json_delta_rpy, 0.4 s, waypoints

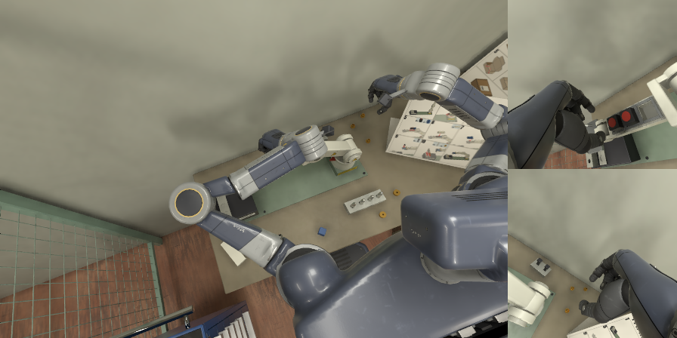R 474 -220 363, 0 0 -100, 100 0 0, 21, tips 15 21 124, 15 72 126, 6 43 74, -10 40 66, -21 39 59. L 450 147 338, -5 26 -97, -98 -19 0, 21, tips 15 -22 125, 15 -73 126, 6 -43 74, -10 -41 66, -22 -39 59. Base. Camera 98 245 1065, 41 -3 -91, -34 -93 -13

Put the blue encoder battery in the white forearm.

{"right": {"position": {"x": 0.6, "y": 0.2, "z": 99.5}, "thumb": {"thumb_x": -0.1, "thumb_y": 0.1, "thumb_z": 0.0}, "index": {"index_x": -0.1, "index_y": -0.4, "index_z": -0.1}, "middle": {"middle_x": -0.1, "middle_y": 0.0, "middle_z": 0.6}, "ring": {"ring_x": 0.0, "ring_y": 0.0, "ring_z": 0.1}, "little": {"little_x": 0.5, "little_y": -0.1, "little_z": -0.7}}, "left": {"position": {"x": 0.8, "y": 0.5, "z": 99.4}, "thumb": {"thumb_x": 0.2, "thumb_y": 0.6, "thumb_z": 0.0}, "index": {"index_x": -0.2, "index_y": 0.5, "index_z": 0.0}, "middle": {"middle_x": -0.1, "middle_y": -0.1, "middle_z": 0.3}, "ring": {"ring_x": -0.1, "ring_y": 0.1, "ring_z": -0.6}, "little": {"little_x": 0.2, "little_y": 0.0, "little_z": 0.0}}}
